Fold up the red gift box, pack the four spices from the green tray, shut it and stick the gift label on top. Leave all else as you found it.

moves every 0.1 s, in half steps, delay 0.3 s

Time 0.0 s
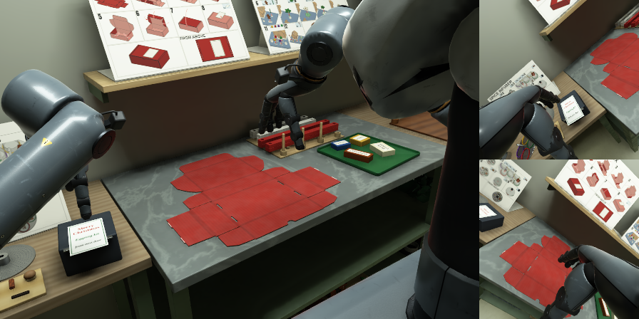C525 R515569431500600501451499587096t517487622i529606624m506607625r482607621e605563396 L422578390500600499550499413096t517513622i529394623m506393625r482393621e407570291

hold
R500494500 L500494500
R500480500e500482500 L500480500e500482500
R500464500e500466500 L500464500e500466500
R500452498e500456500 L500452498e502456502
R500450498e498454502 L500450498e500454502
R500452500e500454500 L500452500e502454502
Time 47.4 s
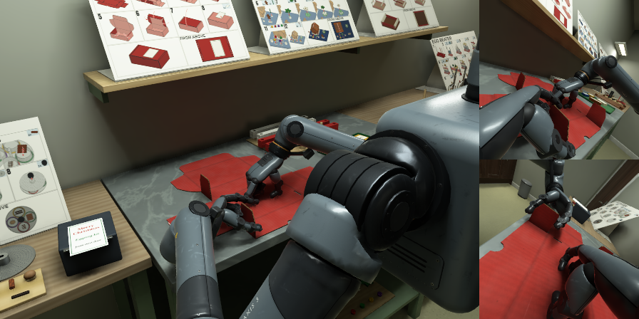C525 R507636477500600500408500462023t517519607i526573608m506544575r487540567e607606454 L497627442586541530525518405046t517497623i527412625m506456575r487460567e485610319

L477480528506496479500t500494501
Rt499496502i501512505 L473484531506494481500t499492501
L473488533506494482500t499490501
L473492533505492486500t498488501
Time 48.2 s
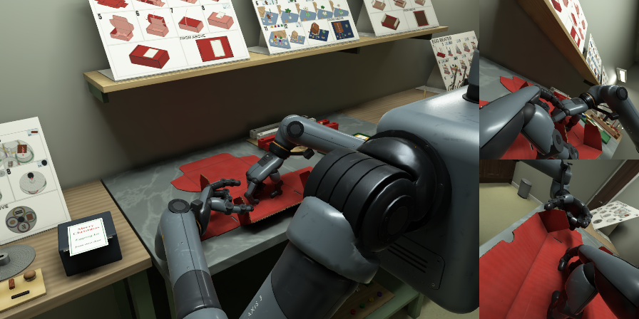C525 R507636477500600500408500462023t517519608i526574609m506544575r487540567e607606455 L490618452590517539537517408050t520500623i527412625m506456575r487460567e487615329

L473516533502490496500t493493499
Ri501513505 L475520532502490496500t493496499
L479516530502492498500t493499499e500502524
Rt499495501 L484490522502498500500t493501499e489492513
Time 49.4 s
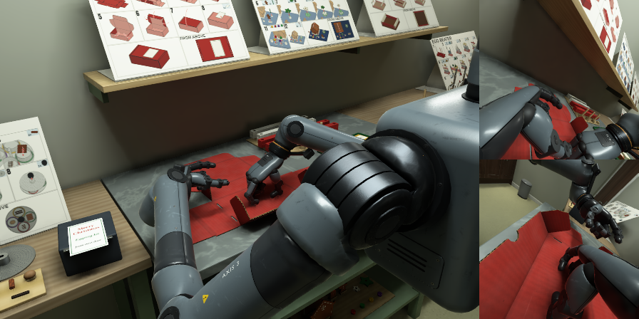C525 R507636477500600500408500462025t517518608i526573609m506544575r487540567e607606454 L473612472584527547550493414044t514494623i527412625m506456575r487460567e469599344

Rt500503501i500499501m500500497r500500497 L497502512
Ri500501502m500500497r500500497
Rt500500502i500502502m500500497r500500497
Rm500500497r500501498
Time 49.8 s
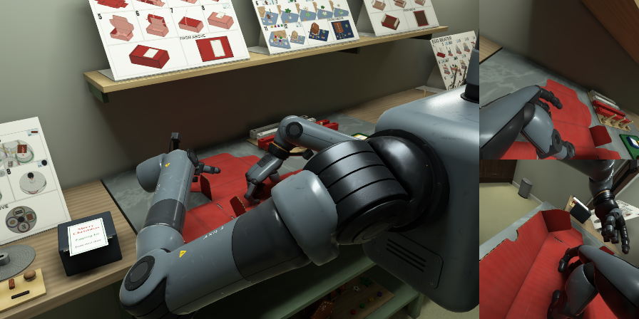C525 R507637477501600501408501462020t517520606i526569606m506544572r487540563e607606454 L468613480578539550561472426045t517495623i527412625m506456575r487460567e464592349

Ri500503502m500500499r500501500
Rt500498501m500500501r500500502 L498504502
Rm500500503r500500503 L500506502
Rm500500503
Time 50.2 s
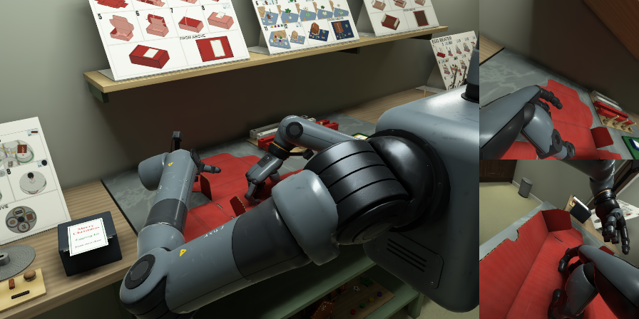C525 R507636477501600501408501462019t517522606i526570606m506544568r487541560e607606455 L468613480577539550562472426045t517495623i527412625m506456575r487460567e464593349

Rt500498502i500504503m500500503r500500502
Rr500500502
Rm500500502
L497504510490492497500
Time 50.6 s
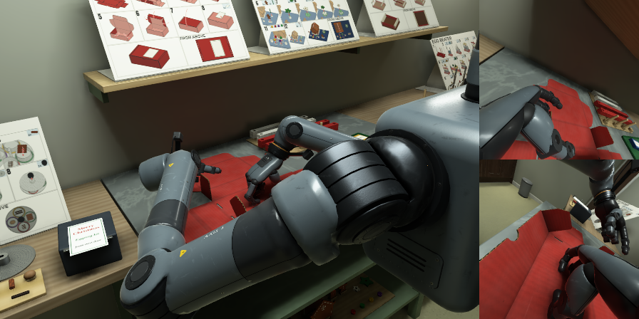C525 R507637477501600501408501462019t517521605i526569606m506544571r487541563e607606454 L468613480577539550562472426045t517495623i527412625m506456575r487460567e464593348

L495504526473478493500
Rr500500501 L495512534464470494500
L495528532468472495500
L496544522478482496500
L497554512490492499500
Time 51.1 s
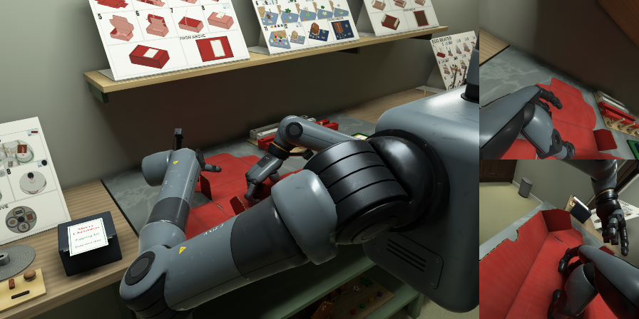C525 R507637476501600501408501462020t517521606i526569606m506544573r487541564e607606454 L468614483573543553568461437045t517495623i527412625m506456575r487460567e463591353

Rm500500501 L500550502
L502534496498500502500
L505516492
L507504491502500498500
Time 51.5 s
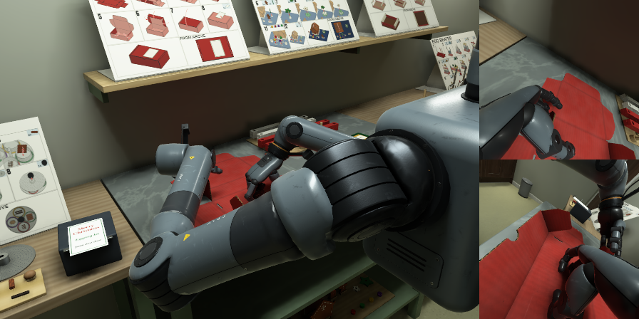C525 R507637477501600501408501462020t517521606i526569606m506544573r487541565e607606454 L467623486568549555573453451045t517495623i527412625m506456575r487460567e466594357

L505494488511498493500
L507486487517496488500i500501500
L510482481522496484500i500503500
L512482479522496484500
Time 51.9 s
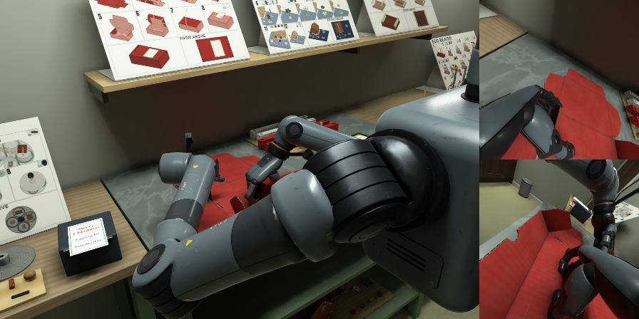C525 R507637477501600501408501462019t517521606i526569606m506544574r487541565e607606454 L469625484568548555573453451046t517495623i527410625m506456575r487460567e466595354

L512486477522496482500i499506500
L515490475522498482500i499508500
L515492473518500484500i499510500
L517496472509506487500i499511500
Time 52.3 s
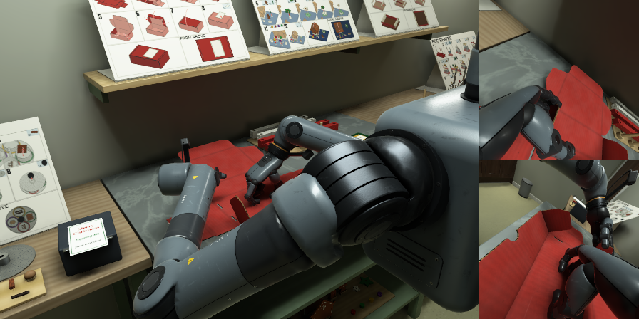C525 R507637476501600501408501461020t517521606i526569606m506544574r487541565e607606454 L471621480570531564570454445048t517495623i528406624m506456575r487460567e469600345

L517500472505510490500i499510501e489484469
L515504471505512492500i499510501e487480471
L515508469503512492500
L515510469501512494500
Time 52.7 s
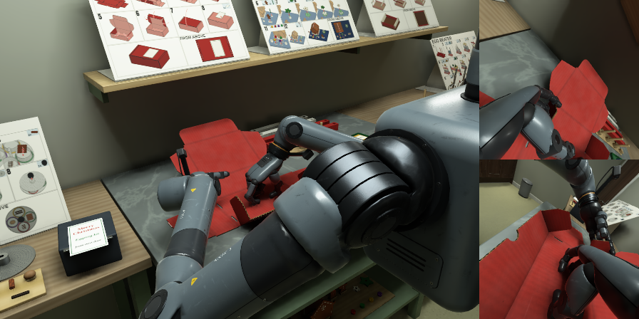C525 R507637476501600501408501461020t517521606i526569606m506544574r487541565e607606454 L475617475574516565564454438046t517495623i528410624m506456575r487460567e469599338

L515514471501512494500
L515518473501514494500i500502500
L513520475499514494500
L511522475498514496500i500499500
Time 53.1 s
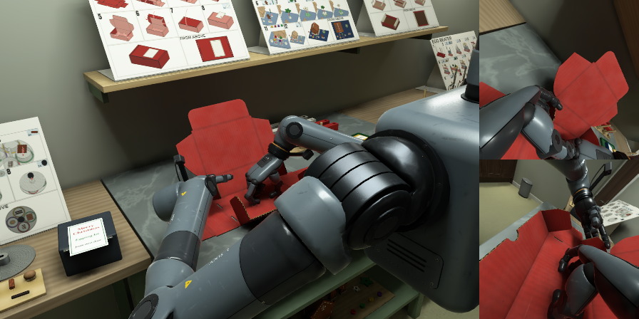C525 R507637476501600501408501461020t517521606i526569606m506544574r487541565e607606454 L478616468580511559557455432043t517495623i527416625m506456575r487460567e468597333

L508520481498512496500i500497500
Li500495500
L500510500i500494500
Li501493500
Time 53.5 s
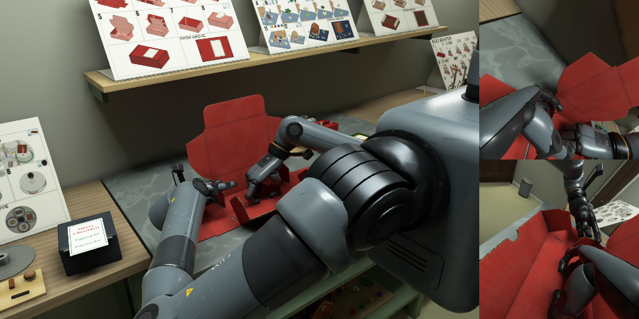C525 R507637476501600501408501462019t517521606i526569606m506544574r487541565e607606454 L481619462585508552550455426041t517495623i527419625m506456575r487460567e469598330

Li501492500
Li501492500
R504508502t500498502 Li501492500
R504482502t500497502i500505503r500499501 Li501492499
